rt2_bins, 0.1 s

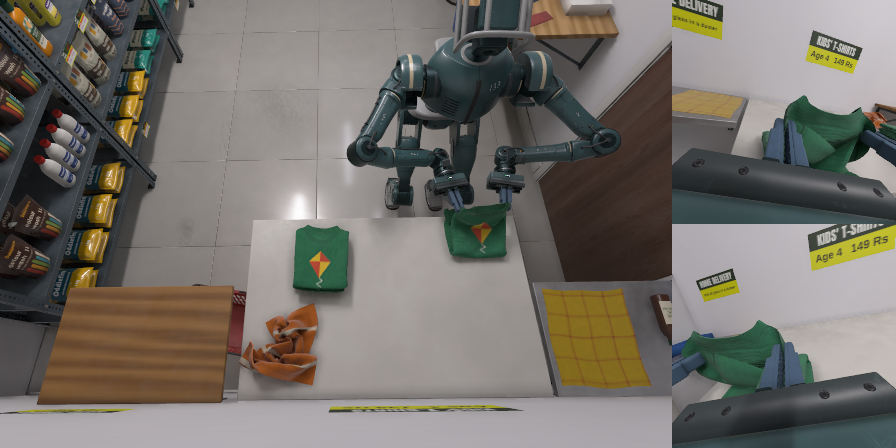R 485 -61 106, 98 20 7, 20 -98 2, 5. L 484 92 108, 98 -19 7, -19 -98 -2, 4. Base. Camera 1002 -456 1182, -40 -1 -92, 1 100 -2

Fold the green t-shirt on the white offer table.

0 124 127 122 128 126 127 244 125 127 122 128 127 128 244 128 128 128
